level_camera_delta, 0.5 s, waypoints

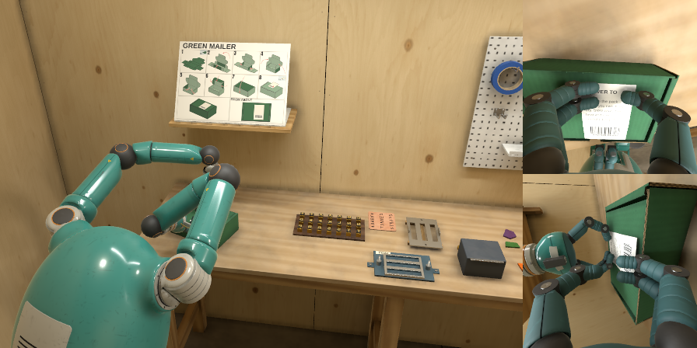R -242 929 1429, 51 34 79, -18 94 -28, 16, tips 0 -17 129, 12 16 131, -12 16 131. L -194 968 1512, 1 100 0, 87 -1 -50, 27, tips 0 23 130, 12 -21 131, -12 -22 131. Base. Camera 1863, -1 47 88, 100 2 0

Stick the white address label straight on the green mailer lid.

R510481470481498512501t500500500i500501500m500500500 L499507503500500501503t500499500i500494504m500499501 B500500500
